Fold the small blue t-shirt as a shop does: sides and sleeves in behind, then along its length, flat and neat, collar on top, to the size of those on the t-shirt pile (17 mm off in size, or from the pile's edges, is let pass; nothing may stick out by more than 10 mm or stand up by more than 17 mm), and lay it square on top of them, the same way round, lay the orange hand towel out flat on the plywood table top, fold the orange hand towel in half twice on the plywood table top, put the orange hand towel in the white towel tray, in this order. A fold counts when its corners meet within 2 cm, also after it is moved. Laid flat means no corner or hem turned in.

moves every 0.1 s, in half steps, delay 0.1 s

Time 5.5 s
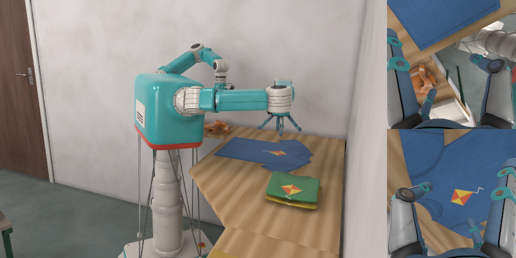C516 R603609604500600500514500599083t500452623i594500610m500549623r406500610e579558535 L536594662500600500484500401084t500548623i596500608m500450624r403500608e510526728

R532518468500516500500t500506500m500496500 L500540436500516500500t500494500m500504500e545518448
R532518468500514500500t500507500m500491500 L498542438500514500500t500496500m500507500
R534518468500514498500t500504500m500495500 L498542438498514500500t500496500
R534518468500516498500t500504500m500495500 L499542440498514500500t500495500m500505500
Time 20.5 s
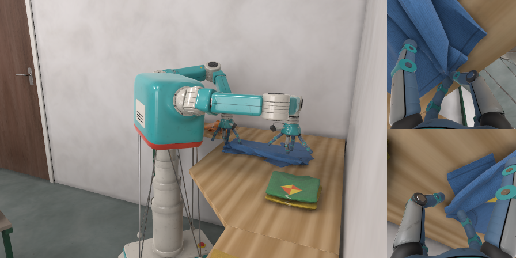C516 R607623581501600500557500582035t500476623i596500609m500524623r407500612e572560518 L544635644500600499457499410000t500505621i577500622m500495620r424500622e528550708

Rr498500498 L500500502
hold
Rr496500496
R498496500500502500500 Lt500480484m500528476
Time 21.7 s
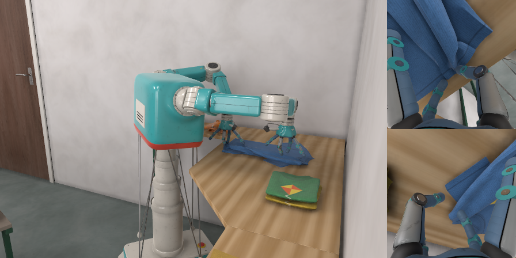C516 R602625581500600500573500569035t500476623i596500609m500524623r408500612e571561516 L544637645500600499457500410026t500520623i595500610m500481623r406500610e528551709

R494508502500514500500 L498488500
R494508502500512500500 L498480500t500504500m500496500
R494510502500510498500 L498474498t500503500
R494510500500510498500 L498472496t500503500
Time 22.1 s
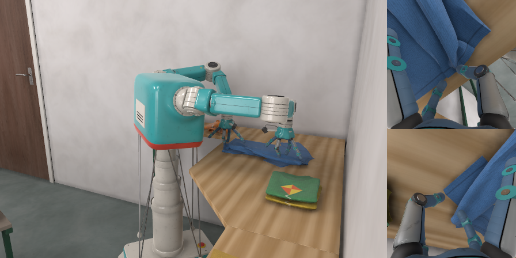C516 R601628581500600499580501560035t500476623i596500609m500524623r408500612e571562516 L544635645500600499457500410029t500521623i596500608m500479623r404500608e528550709

R496510500 L499480488502498500500
R498510500502502500500 L497490476502494500500
R498512500 L497496456500488500500
R498512498 L495498442498484500500
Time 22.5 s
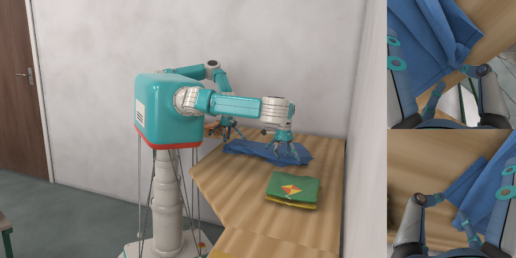C516 R600631581500600500582500557035t500476623i596500609m500524623r408500612e571564516 L544631641500600500460500408035t500524623i596500608m500476623r404500608e529548705

R498514500 L495498450500486500500
R498514500 L496500466500492500500
R498516500 L497506484500496500500
R500516500 L498514494e503506488
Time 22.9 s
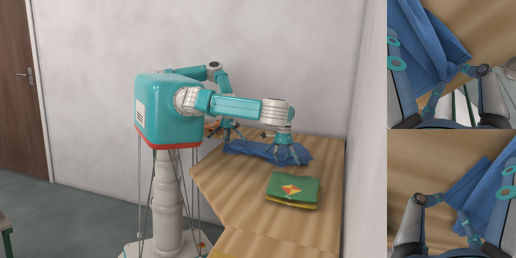C516 R600634581500600500582500557035t500476623i596500609m500524623r408500612e571566516 L543632632500600500468500405035t500524623i596500608m500476623r404500608e530549697

R500512500 L500516500
R498508500 L500512500
L498506500
hold
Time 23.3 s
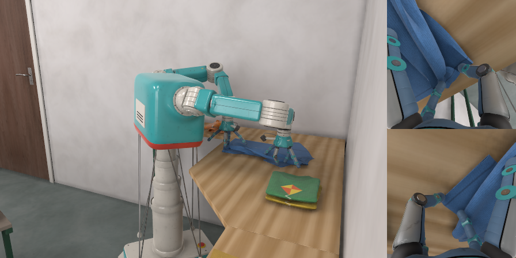C516 R600637581500600500582500557035t500476623i596500609m500524623r408500612e571567517 L543635632500600500468500405035t500524623i596500608m500476623r404500608e531550697

L498498500
hold
R500498498 L498500500
R500502498 L498504498
R500504500 L498510498
R500506502 L498512498
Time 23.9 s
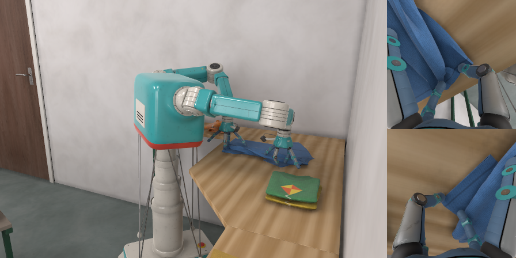C516 R600638581500600500582500557035t500476623i596500609m500524623r408500612e571567517 L543636632500600500468500405035t500524623i596500608m500476623r404500608e531551696

R500506500 L498512498
R500506500 L498512498
R498506500 L498512498
R498506500 L498508498
